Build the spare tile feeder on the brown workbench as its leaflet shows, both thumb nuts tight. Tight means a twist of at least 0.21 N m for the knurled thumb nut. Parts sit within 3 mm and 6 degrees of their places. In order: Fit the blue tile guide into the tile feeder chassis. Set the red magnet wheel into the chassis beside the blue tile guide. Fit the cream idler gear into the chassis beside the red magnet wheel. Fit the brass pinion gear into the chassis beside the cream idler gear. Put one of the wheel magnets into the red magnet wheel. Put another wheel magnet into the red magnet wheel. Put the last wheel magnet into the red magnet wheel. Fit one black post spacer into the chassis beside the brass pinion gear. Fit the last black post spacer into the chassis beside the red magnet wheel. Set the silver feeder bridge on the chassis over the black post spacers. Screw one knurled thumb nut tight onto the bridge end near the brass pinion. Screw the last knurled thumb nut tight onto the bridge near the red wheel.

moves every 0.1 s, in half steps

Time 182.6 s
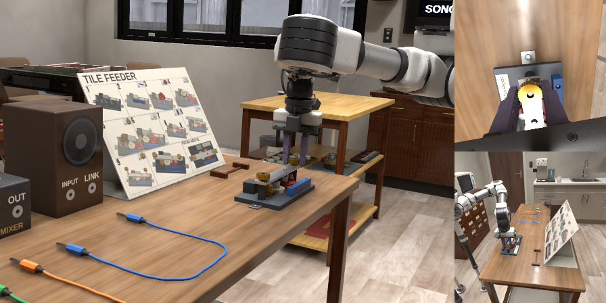C512 R546578574500600500587500452029e534503485

R500500500500616500500
R500500500499618498500
R500500500499618498500
R500500500500616500500
R500500500500616500500
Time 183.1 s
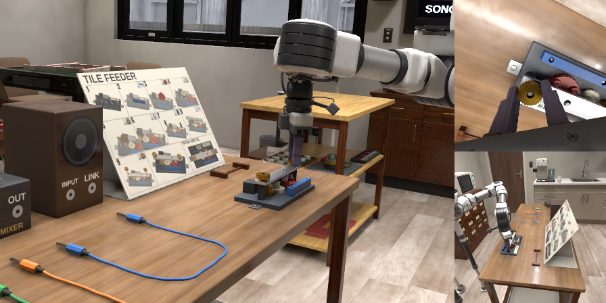C512 R546578574500600500501500400029e534505485

R500500500500616500500
R500500500500616500500
R500500500499616498500
R500500500499616498500
R500500500500616500500
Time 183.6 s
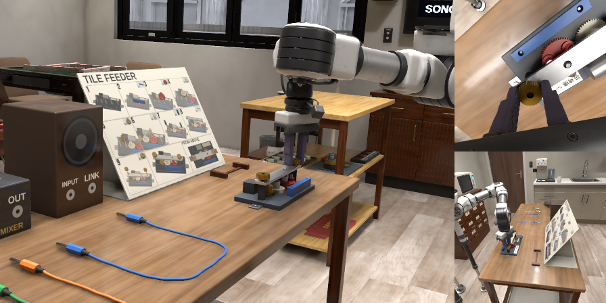C512 R546578574500600500414500449029e534506485

R500500500500616500500
R500500500500588500500e499512498
R500500500500542500500
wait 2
R500500500500500500510
R500500500500500500509
hold
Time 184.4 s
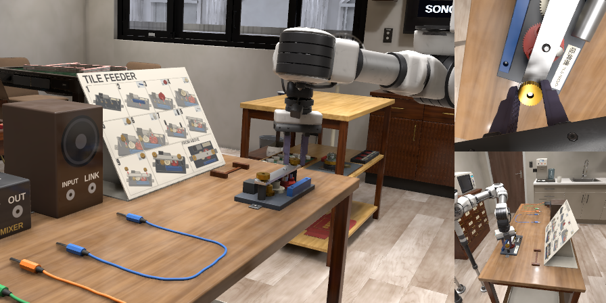C512 R546578574500600500400500496029e534508485

hold
hold
hold
R500500500500490500500
R500500500500448500500
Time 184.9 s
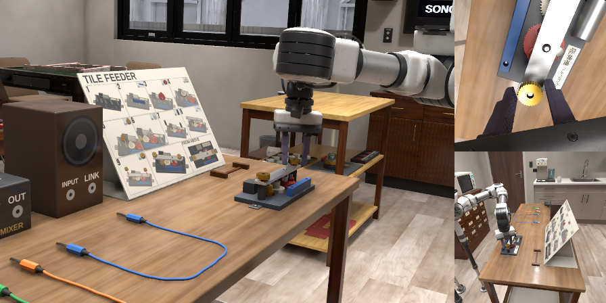C512 R546578574500600500400500494038e534508485

R500500500500408500500
R500500500500388500500
R500500500500384500500
R500500500500384500500
R500500500500384500500
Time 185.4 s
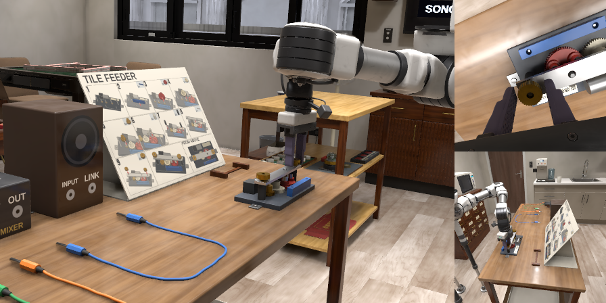C512 R546578574500600500447500416038e534506485

R500500500500384500500e501498497
R500500500501384502500
R500500500501384502500
R500500500500384500500
R500500500500384500500
